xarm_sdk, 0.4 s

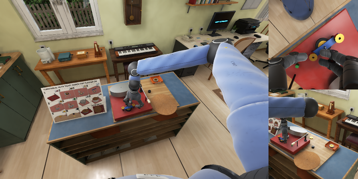R 660 -69 949, 1 3 -100, 50 87 3, 33, tips 0 -28 158, 15 28 160, -15 27 160. Base. Head -7 46. Camera 138 -15 1687, 69 -8 -72, -12 -99 0
arm.set_servo_cartesian([660.3, -68.6, 948.5, 178.0, -0.2, 150.0])
arm.set_gripper_position(185)
arm.move_thumb(0.0, -28.3, 158.4)
arm.move_index(15.2, 27.6, 160.0)
arm.move_middle(-15.2, 27.0, 160.1)
base.move(0.0, 0.0, 0.0)
head.move(-6.8, 45.8)

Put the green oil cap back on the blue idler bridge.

arm.set_servo_cartesian([662.1, -72.3, 971.4, 178.0, -0.3, 153.5])
arm.set_gripper_position(183)
arm.move_thumb(0.0, -27.9, 158.5)
arm.move_index(15.2, 27.3, 160.0)
arm.move_middle(-15.2, 27.3, 160.1)
base.move(0.0, -0.1, 0.0)
